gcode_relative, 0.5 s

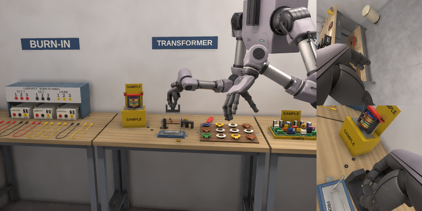R 399 -375 189, 0 1 -100, 31 -95 -1, 15, tips 15 32 124, 22 63 125, 5 61 125, -12 43 56, -28 40 51. L 361 395 352, -16 28 -95, -99 -2 16, 96, tips 15 12 123, 26 -105 124, 5 -106 125, -16 -106 122, -40 -102 103. Base. Camera 932 1404 686, -23 -94 -26, -97 24 -2

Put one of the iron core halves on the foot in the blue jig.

T1 G91 G1 X7.9 Y-3.3 Z-66.3 A0.0 B0.1 C-4.0 S0.4
T1 M100 (thumb) -1.3 -0.8 0.0
